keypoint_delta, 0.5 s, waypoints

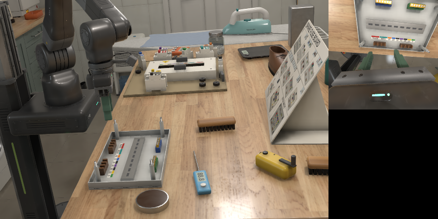R -205 464 1147, 0 100 0, 9 0 -100, 57. Base. Camera 1460, -4 38 92, 100 10 0

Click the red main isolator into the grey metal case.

R534495699476500493526501506 B500500500
